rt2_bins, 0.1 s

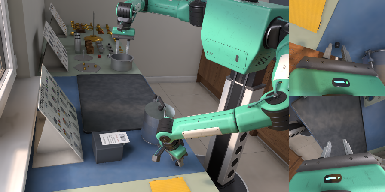R 436 -408 1077, 0 -1 -100, 83 -56 0, 40. L 493 144 785, -45 0 -89, 0 -100 0, 32. Base. Camera 1168 691 1504, -57 -68 -46, -80 60 10

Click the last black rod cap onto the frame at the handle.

0 128 128 128 128 128 128 163 128 128 127 128 115 128 180 128 128 128
